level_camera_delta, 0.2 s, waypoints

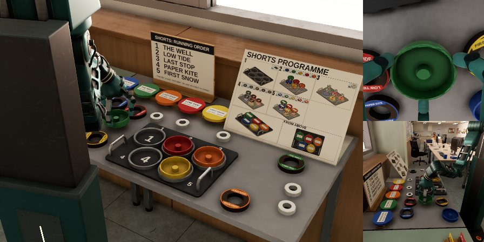R -266 904 1498, -1 100 0, -96 -1 -28, 93, tips 0 -55 153, 48 28 152, -47 27 153. Base. Camera 954, -1 53 85, 100 2 0

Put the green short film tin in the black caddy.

R511480491500500500485t500507500i486492499m513492499 B500500500
